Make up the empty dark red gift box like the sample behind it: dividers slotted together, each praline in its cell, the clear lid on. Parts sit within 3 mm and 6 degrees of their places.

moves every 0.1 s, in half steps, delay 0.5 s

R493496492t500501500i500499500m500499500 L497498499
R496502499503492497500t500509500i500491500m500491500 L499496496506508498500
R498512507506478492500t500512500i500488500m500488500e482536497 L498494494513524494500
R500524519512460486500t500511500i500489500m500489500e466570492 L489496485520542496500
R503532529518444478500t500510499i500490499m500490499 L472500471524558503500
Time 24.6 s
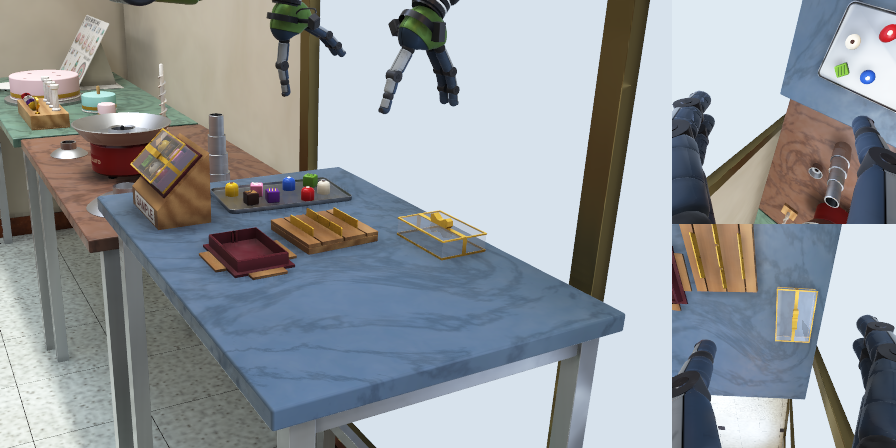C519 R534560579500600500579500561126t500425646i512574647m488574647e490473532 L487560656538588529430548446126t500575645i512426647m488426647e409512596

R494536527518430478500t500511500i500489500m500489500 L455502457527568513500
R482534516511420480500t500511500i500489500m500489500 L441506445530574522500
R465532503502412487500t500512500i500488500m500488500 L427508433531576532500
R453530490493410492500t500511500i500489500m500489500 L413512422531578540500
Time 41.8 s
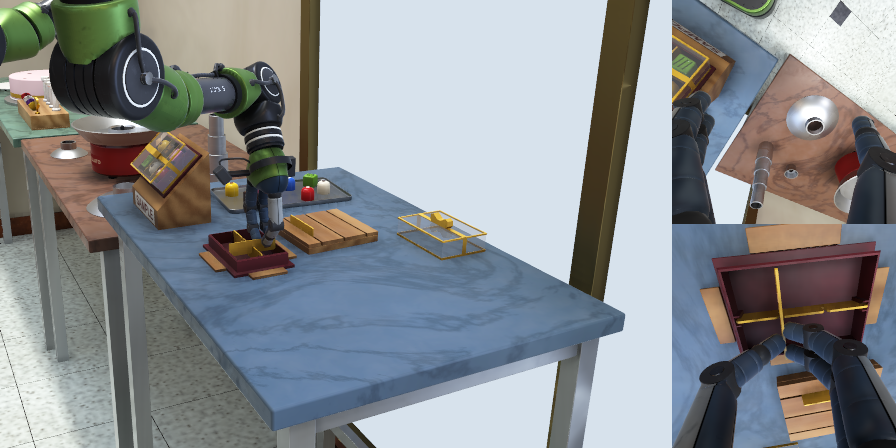C519 R472612548495600508453491588000t500493645i512507646m488507646e431537481 L381571634500600500416500554126t500575645i512426647m488426647e356537552

hold
Rt500504498i500496498m500496498
Rt500499500i500499500m500499500
Rt500498500i500502500m500502500
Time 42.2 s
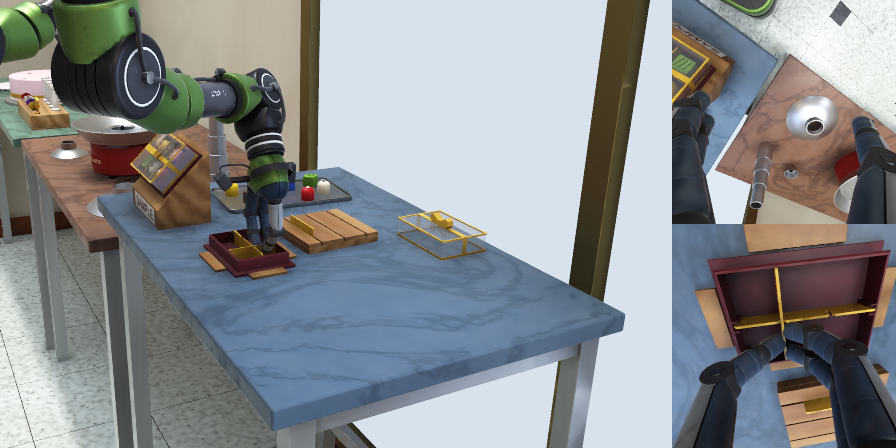C519 R472614548495600508453490588000t500493645i512507646m488507646e432537482 L381571634500600500416500554126t500575645i512426647m488426647e356537552

R499500498t500498500i500503500m500503500
Rt500497500i500504500m500504500
Rt500495500i500505500m500505500
hold
Rt500496500
hold
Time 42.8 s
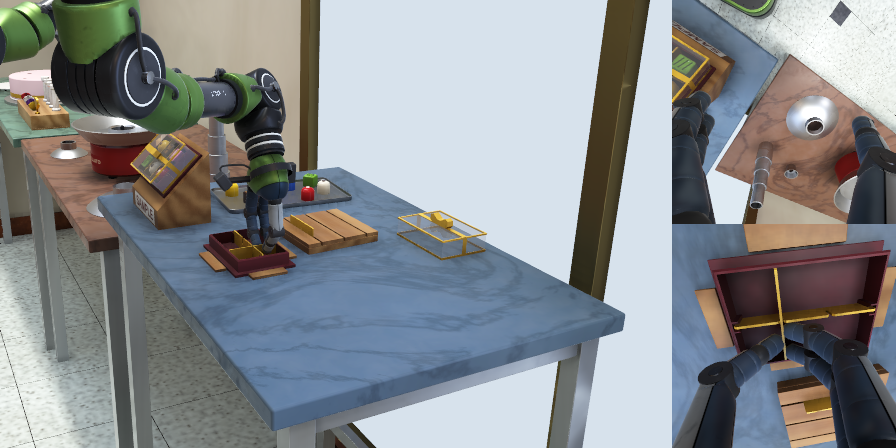C519 R472614548496600508453490588000t500491645i512508646m488508646e432537482 L381571634500600500416500554126t500575645i512426647m488426647e356537552

Rm500501501
R499494498
R499488498
R499476498
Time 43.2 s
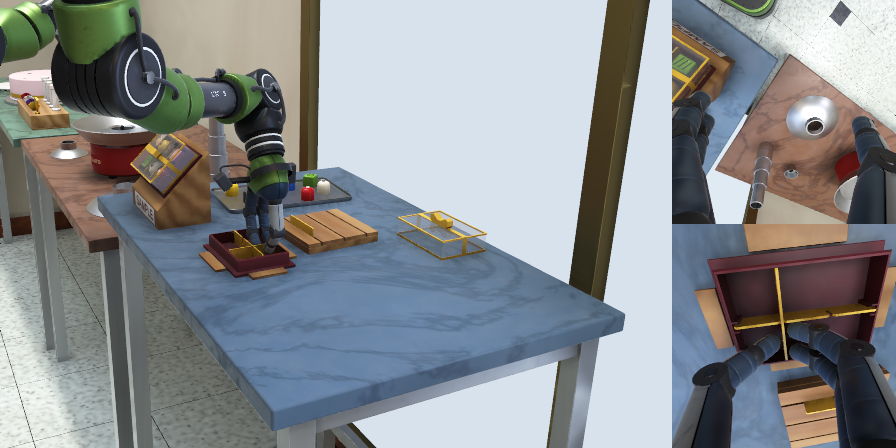C519 R472614548495600508453491588009t500487645i512513646m488513646e432537482 L381571634500600500416500554126t500575645i512426647m488426647e356537552

R499466498
R502458508500484500500
R509456522500458500500
R515460541500428500500
R522470556500406500500
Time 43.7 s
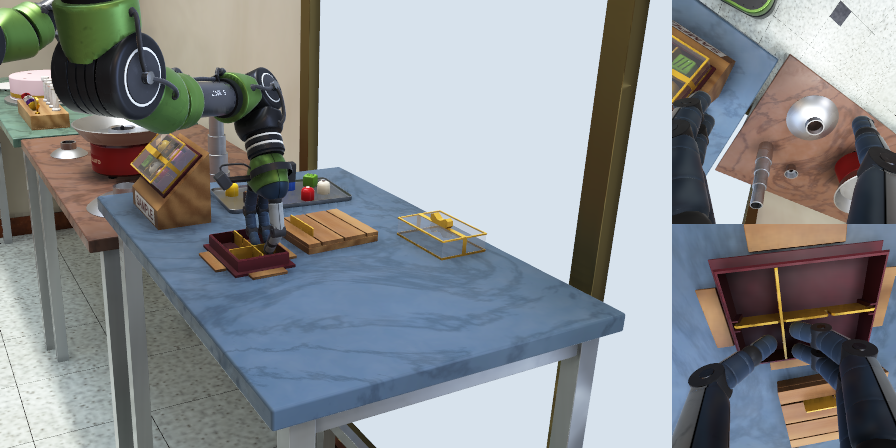C519 R472614548495600508453490588012t500485645i512514646m488514647e432537482 L381571634500600500416500554126t500575645i512426647m488426647e356537552

R524482564500394500500
R527488565501390497500
R527494565501390497500
R525496566501388497500
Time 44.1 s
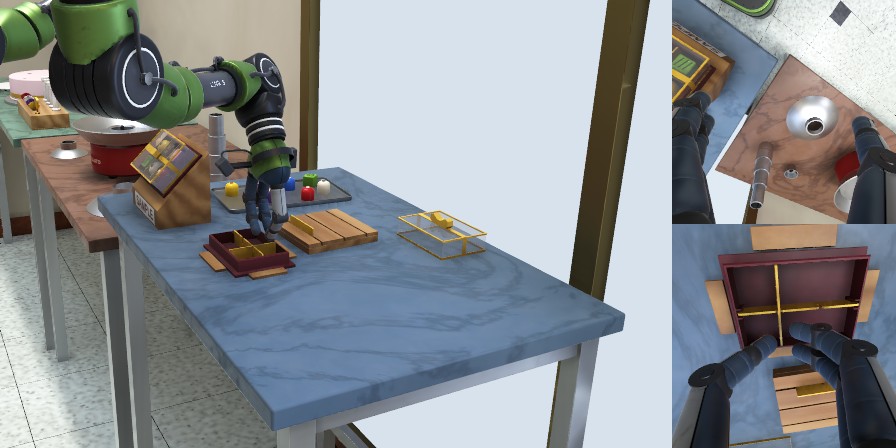C519 R472608549495600508446490584012t500485645i512514646m488514647e431537482 L381571634500600500416500554126t500575645i512426647m488426647e356537552

R524500564502390499500
R523504560502396499500
R522510552502410499500
R517518541501430497500
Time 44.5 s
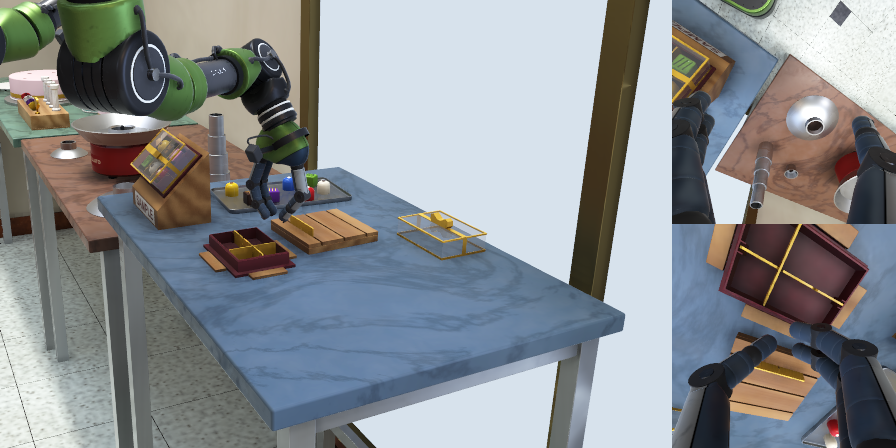C519 R476604559491599504409490541012t500485645i512514646m488514647e433536485 L381571634500600500416500554126t500575645i512426647m488426647e356537552

R510518526501454497500
R505512511502476499500
hold
hold
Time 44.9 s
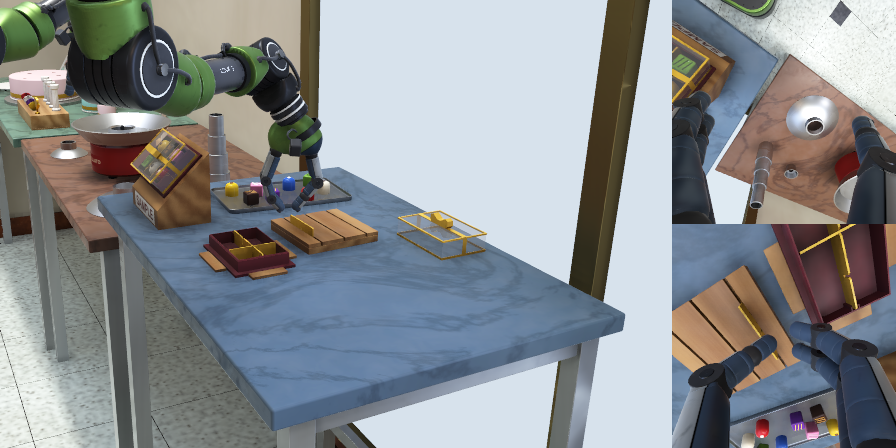C519 R480604571490599498403490479012t500485645i512514646m488514647e435535489 L381571634500600500416500554126t500575645i512426647m488426647e356537552

R499500498
hold
hold
R499510498
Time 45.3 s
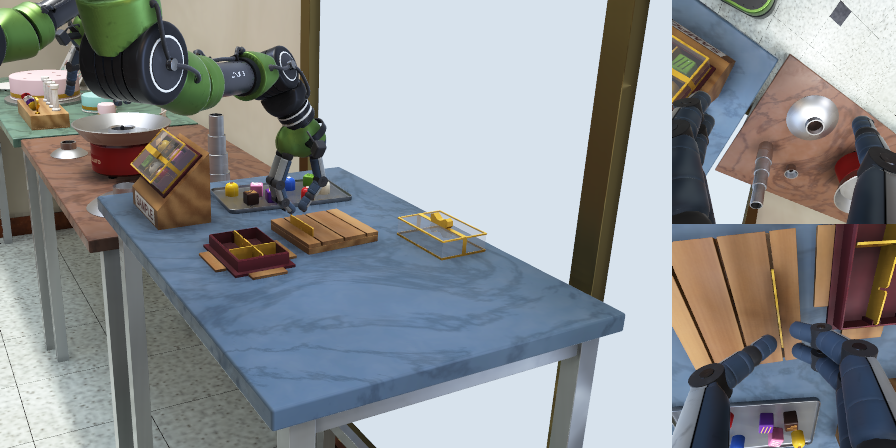C519 R483607576492600495415491449012t500485645i512514646m488514647e437534493 L381571634500600500416500554126t500575645i512426647m488426647e356537552

R497520499
R497528499500502500500
R499528498
R499518498
